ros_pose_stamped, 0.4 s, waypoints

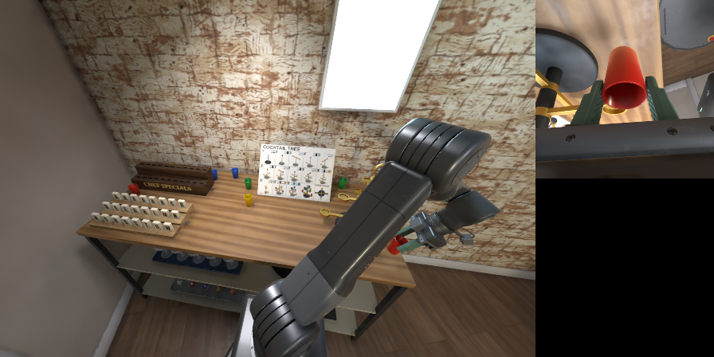R 369 -397 933, 8 44 -89, -98 19 0, 46. Base. Head 9 36. Camera -82 10 1487, 80 12 -58, 15 -99 0
pose: {position: {x: 0.3690, y: -0.3972, z: 0.9325}, orientation: {x: -0.620, y: 0.749, z: 0.149, w: 0.178}}
gripper: {position: 0.0459}
base: {forward: 0.0000, left: 0.0000, turn_left: 0.000}
head: {pan: 0.149, tilt: 0.620}

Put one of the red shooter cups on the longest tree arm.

pose: {position: {x: 0.4808, y: -0.4608, z: 0.9347}, orientation: {x: -0.582, y: 0.791, z: 0.112, w: 0.156}}
gripper: {position: 0.0408}
base: {forward: 0.0000, left: 0.0001, turn_left: 0.000}
